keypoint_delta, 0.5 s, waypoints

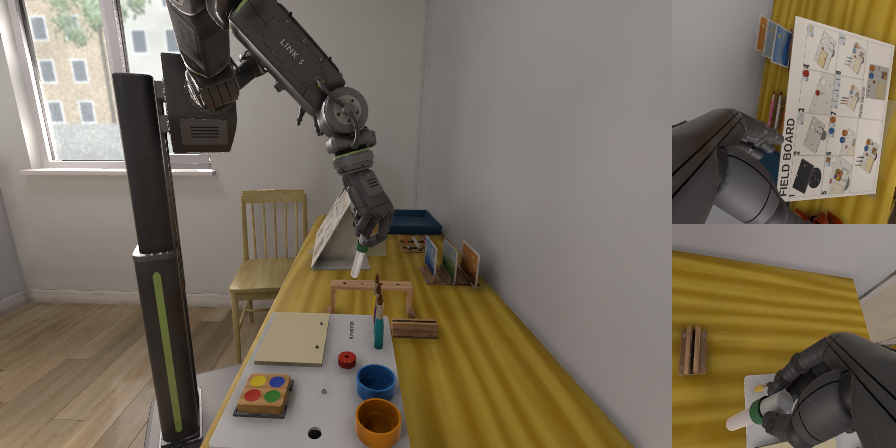R 50 163 546, -19 91 36, 69 39 -61, 10, tips 13 27 104, 20 50 105, 5 49 105, -9 35 47, -18 35 43. L -96 -34 1234, -12 88 46, -80 -36 47, 81, tips 13 10 103, 18 -89 104, 3 -90 105, -11 -90 102, -24 -88 86. Base. Camera 406, 0 25 97, 100 0 0

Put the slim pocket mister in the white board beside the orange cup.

R418512328556529443527511442t501509497i499494498m501497498r500500500l501499501 L500500500499499500499499500 B500500500
